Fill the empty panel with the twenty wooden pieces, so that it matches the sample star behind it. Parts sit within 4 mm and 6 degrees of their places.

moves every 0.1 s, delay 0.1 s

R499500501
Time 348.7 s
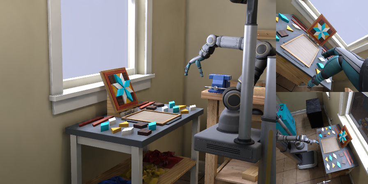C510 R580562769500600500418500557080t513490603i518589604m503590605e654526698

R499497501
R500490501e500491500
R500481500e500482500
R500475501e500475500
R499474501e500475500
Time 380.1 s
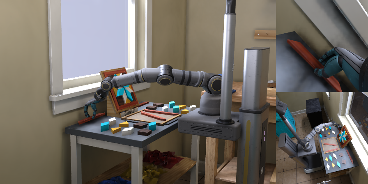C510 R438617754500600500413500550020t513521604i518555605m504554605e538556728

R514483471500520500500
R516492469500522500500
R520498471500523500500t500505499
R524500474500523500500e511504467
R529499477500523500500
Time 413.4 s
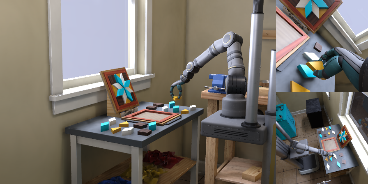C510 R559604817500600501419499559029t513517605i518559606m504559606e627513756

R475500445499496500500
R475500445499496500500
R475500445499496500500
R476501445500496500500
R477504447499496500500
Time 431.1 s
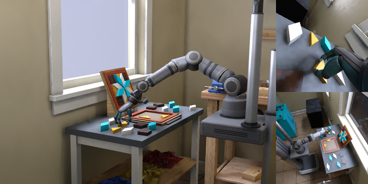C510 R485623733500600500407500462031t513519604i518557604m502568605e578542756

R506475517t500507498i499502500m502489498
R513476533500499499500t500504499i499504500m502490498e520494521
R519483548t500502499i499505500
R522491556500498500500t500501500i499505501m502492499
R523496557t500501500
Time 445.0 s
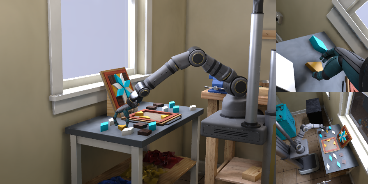C510 R482623721500600500407500537043t512511605i518568605m504568605e574533713

hold
hold
hold
Rt500506500i500495500m500495500
hold
Ri500495500m500495500
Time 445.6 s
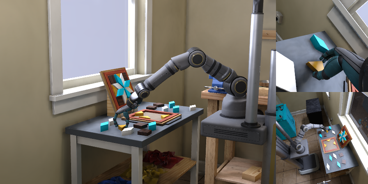C510 R482623721499600500407500537035t513516605i518564605m504563605e573533713

Rt500505500i500495500m500495500
Rt500505500i500495500m500495500
Rt500499500i500495500m500495500
Rt500503499i499499500m500499500
Rt500505499
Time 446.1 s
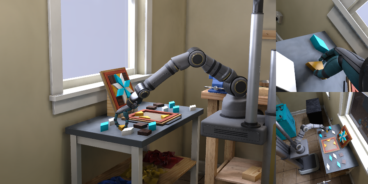C510 R482623721499600500407500537030t513517605i518560605m504560606e573533713

R501493502500499500500t501508499i500498500m500499500
R503480504500498500500m500498499
R508473513500493499500t500505499i500497499
R517475526500487499500
R524484537500482499500
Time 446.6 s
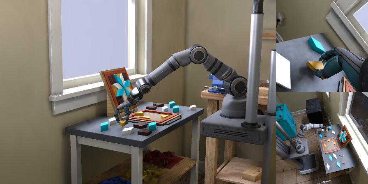C510 R486615727500600500404500527029t513518604i518560605m503560605e577527719

R527491540500479500500
R528497541500478500500
R528499541500478500500
R528499541499478500500
R527499541499478500500
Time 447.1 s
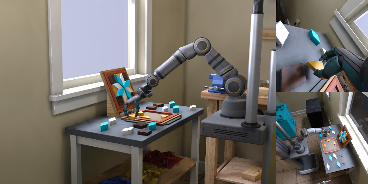C510 R499614745500600501400500492029t513518604i518560605m503560605e588523746

R527499542499478500500
R527499542499478500500
R527499541499478500500
R527499541499478500500
R528499542499478500500
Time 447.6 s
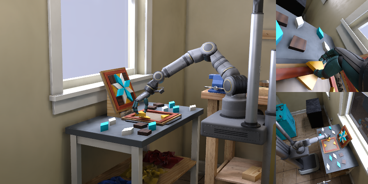C510 R509614762500600501408500462029t513518604i518560605m503560605e603533772

R528500542499478500500
R528500541499478500500e521532524
R527500540500478499500e515530519
R527500540500478499500e510527514
R527501540500478499500
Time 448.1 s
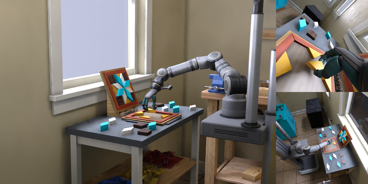C510 R523613783499600500429500430029t513518604i518560605m503560605e613547783

R526502538500479499500
R524502536500481499500
R520505530500484500500
R514509522500488500500
R508510512500493499500
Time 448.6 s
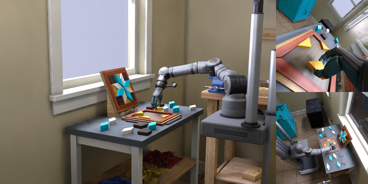C510 R533616797499600500450499414029t513518604i518560605m503560605e612555785

R504506505
hold
hold
hold
hold
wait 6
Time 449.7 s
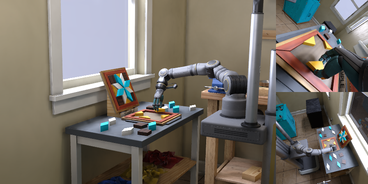C510 R533617798500600500451500413029t513518604i518560605m503560605e611556785

R499500500
hold
R499500500500499500500
hold
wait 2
R501500499501500503500
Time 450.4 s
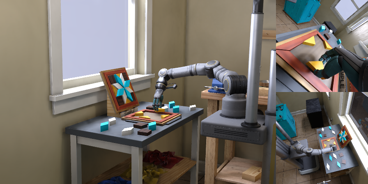C510 R533617798500600500451500413029t513518604i518560605m503560605e610556785

R501502499502500505500
R501506500
R501510501
R501509502
R502504503
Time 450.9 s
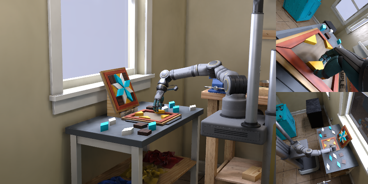C510 R533620798496600502451499413029t513518604i518560605m503560605e613557786

hold
hold
hold
R500500500t499502500i500499500m500498500
R500501500t500499500i500499500m500499500
Ri500501500m500501500
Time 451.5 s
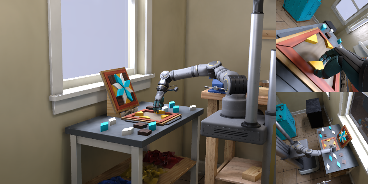C510 R533620798496600502451499413030t512518604i518561605m503561606e613557786

Rt500498500i500502500m500502500
Rt500498500i500503500m500503500
R500498499499501500500t500497500i500503500m500503500
R498489493499504498500t500490500i500508500m500508500
R495480484498507496500t500485500i500513500m500512500
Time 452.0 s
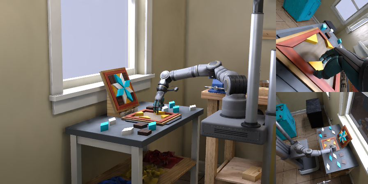C510 R533618797497600501449499414043t512511605i518568605m503568606e613557786

R492480470499513496500i500512500m500512500
R490487459499518498500
R490494451499521500500
R489498449499522501500e514472491
R489500449500522500500e508471488
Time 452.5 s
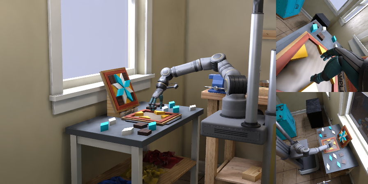C510 R529614779500600500428500430063t512501604i518577605m503578606e619544783

R488500450500522500500
R489499450500522500500
R489499450499522501500
R489500449499522501500
R488501449500522500500
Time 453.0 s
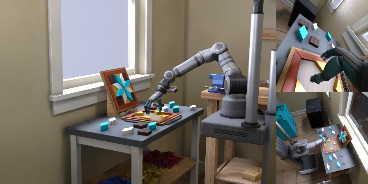C510 R524614756500600500409500460063t512501604i518577605m503578606e614527771

R488500449500522500500
R489499451500522500500
R491499458500519501500
R492498466500516501500
R492498470500513501500
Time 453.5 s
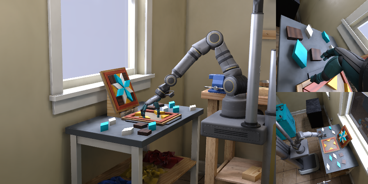C510 R520614735500600500400500491063t512501604i518577605m503578606e602513743

R493499472500512500500
R493499472500512500500
R494499473500512500500
R494498474501512500500
R494499472501512500500
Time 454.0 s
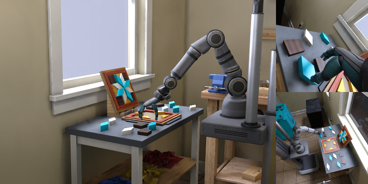C510 R516614721500600500401500513063t512501604i518577605m503578606e598511719

R492499468501514500500
R491500464501515500500e503515442
R490501461501517500500e504519443
R491503462501517501500e505523448
R493507469500514501500e503522457
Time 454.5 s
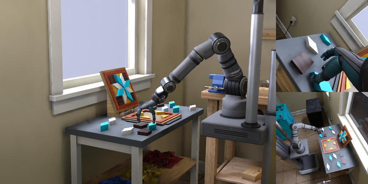C510 R513615706500600500406500535063t512501604i518577605m503578606e599518694

R496511479500509501500
R498509490500505500500
R499505496
hold
hold
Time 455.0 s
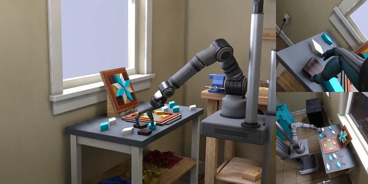C510 R512618700500600500410500543063t512501604i518577605m503578606e599523686

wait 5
R500500502
hold
hold
hold
R501505502500499500500
R501511502
R501515503
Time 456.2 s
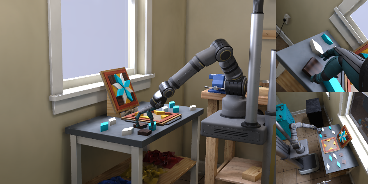C510 R512619701500600500409500542063t512501604i518577605m503578606e598524686

R500513502
R501508501
hold
R500501501
hold
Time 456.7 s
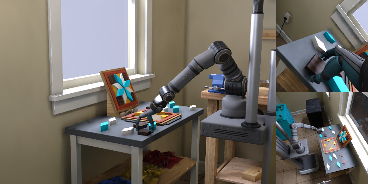C510 R512623701500600500409500542063t512501604i518577605m503578606e597526685

hold
Rt500503500i499497500m500498500
Rt500506500i499495500m500496500
Rm500496500
Rt500505500i500495500m500495500
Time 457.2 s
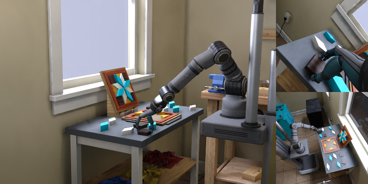C510 R512623701500600500409500542054t512506604i517573605m503574606e596526685

Rt500505500i500495500m500495500
Rt500501500i500499500m500495499
Rm500499499
Rt501505500i500498500
R500497501
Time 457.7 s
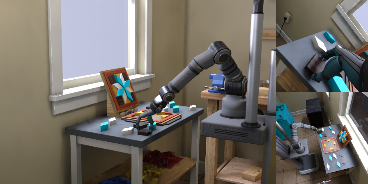C510 R512623701500600500409500542052t512506604i517571605m503571605e596526685

R500486501t500505500m500499500
R501472502499500500500i500497500m500498500
R504460510
R507458522
R512469539500502500500
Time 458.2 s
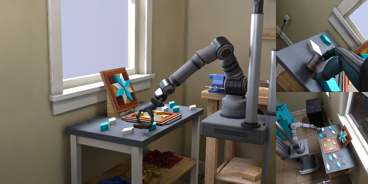C510 R513611704500600500409500542051t513507604i517571605m503572605e602518691

R516484552
R519495560500503499500
R520499562
R520500562500502500500
R520500562500502500500
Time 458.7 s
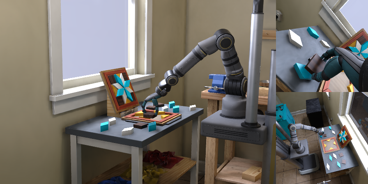C510 R521607730500600499411500545051t513507604i517571605m503572605e605510705

R519500561501503500500
R519501560501503499500
R517507555
R515514547500502500500
R509520530
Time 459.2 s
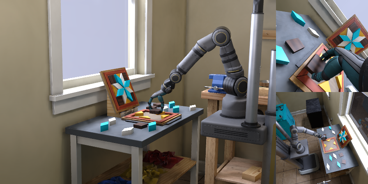C510 R529609755500600500412500548051t513507604i517571605m503572605e604508721

R505521514
R501515504
hold
hold
hold
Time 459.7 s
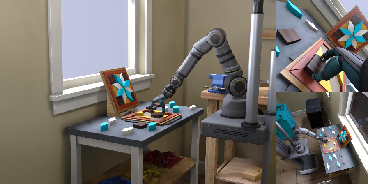C510 R530615759500600500413500549051t513507604i517571605m503572605e600510725

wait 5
R501502500503500499500
R501503500507500497500
R500504500
R499504501
R499503504501500500500
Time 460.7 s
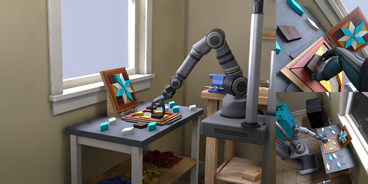C510 R530616759503600506413499549051t513507604i518571605m503572605e598511719

R499502505
R499502504
R500504502
R500507500
R501508498
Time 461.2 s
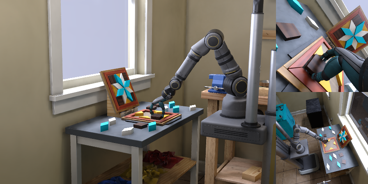C510 R530618760503600507413499548051t513507604i518571605m503572605e596512719

R501506498
hold
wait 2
Rt500502500i500499500m500499500
R500501500t500499500i500499500m500499500
Ri500501500m500501500
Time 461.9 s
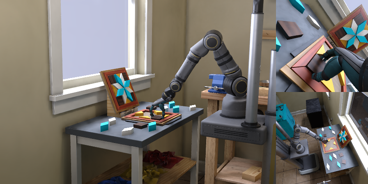C510 R530620759503600507413499548052t512507604i518572605m503572605e595513719

Rt500498500i500502500m500502500
Rt500498500i500503500m500503500
R500498500499500500500t500497500i500503500m500503500
R497489497496501502500t500495500i500504500m500504500
R491479492493502503500
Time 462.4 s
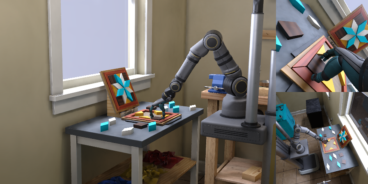C510 R530619758502600505413499549059t512503604i518576605m503576605e596512720

R480480479494504503500
R468487466497505501500
R461495455499506500500
R459498454500507500500
R462501457500507501500
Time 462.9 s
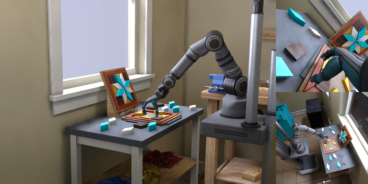C510 R516614743500600500417500556063t512501604i518577605m503577605e594516707

R466504462500506501500
R476508473
R485511483500502500500
R493509493
hold
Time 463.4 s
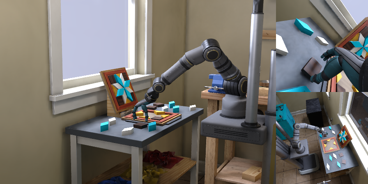C510 R506617731500600500421500561063t512501604i518577605m503577605e588525695

hold
hold
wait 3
R501506501
R501512501
R501515501
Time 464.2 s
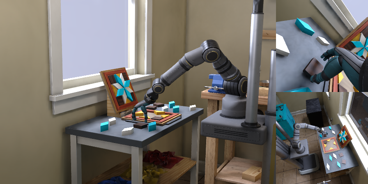C510 R506619731500600500421500561063t512501604i518577605m503577605e587526695

R500513501
R500508501
hold
hold
hold
